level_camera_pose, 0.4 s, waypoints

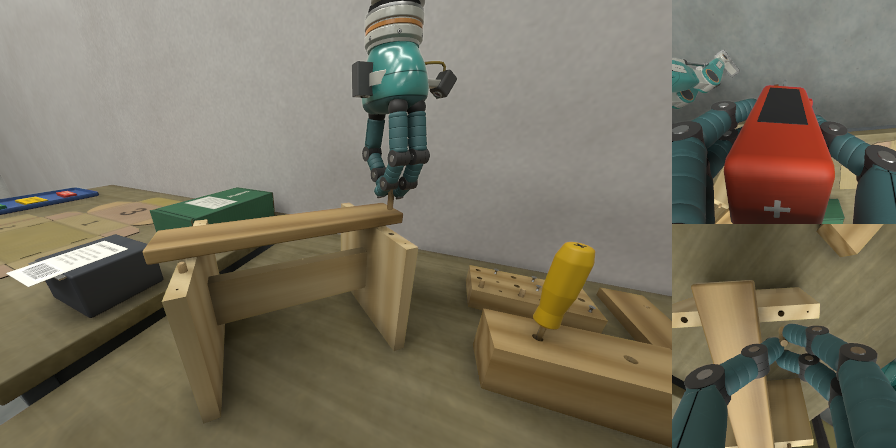R 66 70 300, 4 100 -5, 37 -6 -93, 0, tips 0 -9 144, 12 7 146, -12 0 144. L -527 -66 -33, -1 100 -2, -84 1 54, 35, tips 0 25 144, 12 -27 146, -12 -27 146. Base. Head 0 22. Camera 1068, 0 38 93, 100 0 0
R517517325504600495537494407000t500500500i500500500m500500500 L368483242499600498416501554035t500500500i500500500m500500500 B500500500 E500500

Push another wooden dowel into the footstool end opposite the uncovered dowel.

R518522326504600495537494407000t500508497i500487494m500498499 L368483242498600497416500554020t500456473i500540480m500539482
